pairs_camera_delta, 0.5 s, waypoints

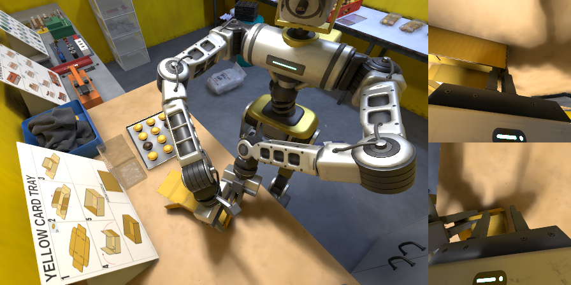R 30 226 605, 33 72 62, -46 69 -56, 45. L 66 198 670, -18 88 44, 89 34 -31, 9. Base. Camera 689, -4 -62 -79

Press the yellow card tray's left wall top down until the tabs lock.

R: position x=-3 y=+15 z=+21 rotation rx=-0.2 ry=-0.1 rz=+0.0 grip=-1 | L: position x=+0 y=+3 z=+4 rotation rx=+0.1 ry=+0.1 rz=+0.0 grip=-2 | base forward=+0 left=+0 turn_left=+0.0
